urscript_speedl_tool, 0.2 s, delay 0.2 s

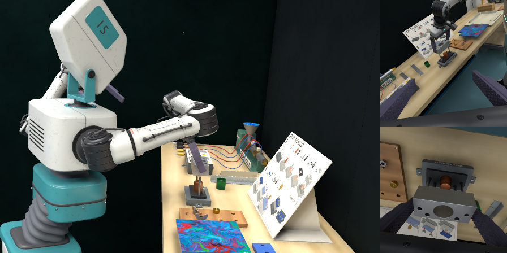R 76 456 1598, 45 89 3, -7 0 100, 120. L -311 294 1827, 77 48 -43, -57 22 -79, 128. Base. Camera 1493, 2 19 98, 100 -8 0

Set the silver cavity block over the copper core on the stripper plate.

speedl(in_tool([0.015, 0.000, 0.025, 0.00, 0.00, 0.00]), a=5) # right
rq_move(37) # right
speedl(in_tool([0.000, 0.000, 0.000, 0.00, 0.00, 0.00]), a=5) # left
rq_move(0) # left
set_base([0.000, 0.000, 0.00])
